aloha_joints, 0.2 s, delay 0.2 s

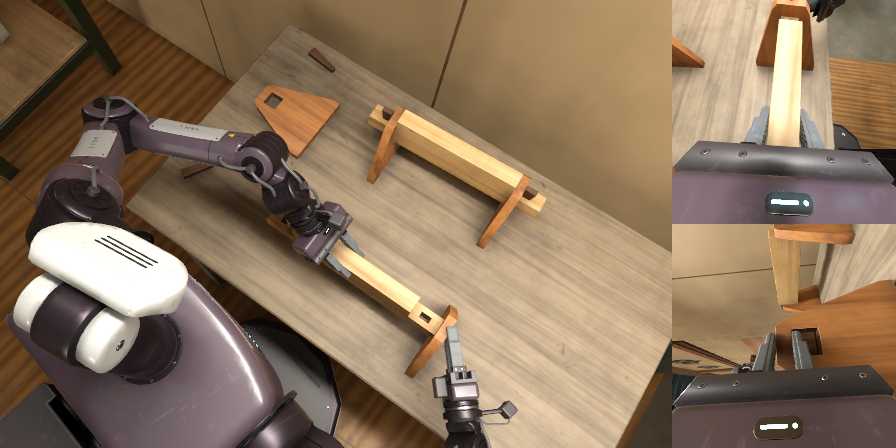R joints -32 68 -19 103 16 44 -44, 411 -248 955, 64 76 -1, -1 -1 -100, 21. L joints 37 46 -59 122 -54 -17 -123, 373 -18 968, 11 -68 -72, -99 -17 0, 36. Torso joints 807. Base. Camera 152 -200 2017, 23 23 -94, 71 -70 0
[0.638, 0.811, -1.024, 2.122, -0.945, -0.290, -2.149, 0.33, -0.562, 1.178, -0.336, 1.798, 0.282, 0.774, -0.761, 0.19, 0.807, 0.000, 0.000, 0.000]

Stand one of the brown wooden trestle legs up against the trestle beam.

[0.634, 0.816, -1.022, 2.130, -0.938, -0.295, -2.146, 0.00, -0.570, 1.181, -0.333, 1.801, 0.287, 0.777, -0.759, 0.00, 0.807, 0.000, 0.000, 0.000]
